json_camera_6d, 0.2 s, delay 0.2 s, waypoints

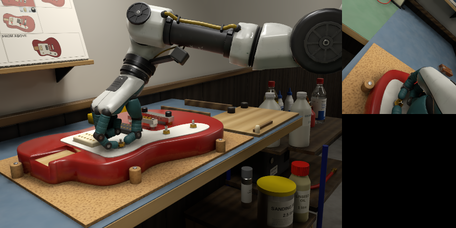R -97 65 618, 5 97 24, -73 20 -66, 5, tips 19 32 106, 18 61 108, 7 44 70, -10 41 62, -22 41 57. Base. Camera 258, -4 -97 -24
{"arm": {"position": [-0.097, 0.065, 0.618], "rotation": [0.683, 0.144, -0.716, -0.729, 0.195, -0.656], "gripper": 0.005, "thumb": [0.019, 0.032, 0.106], "index": [0.018, 0.061, 0.108], "middle": [0.007, 0.044, 0.070], "ring": [-0.010, 0.041, 0.062], "little": [-0.022, 0.041, 0.057]}, "base": [0.000, 0.000, 0.000]}

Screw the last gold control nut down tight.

{"arm": {"position": [-0.097, 0.064, 0.618], "rotation": [0.683, 0.146, -0.716, -0.729, 0.193, -0.656], "gripper": 0.003, "thumb": [0.006, 0.033, 0.106], "index": [0.029, 0.058, 0.108], "middle": [0.007, 0.044, 0.069], "ring": [-0.010, 0.041, 0.063], "little": [-0.021, 0.041, 0.056]}, "base": [0.000, 0.000, 0.000]}
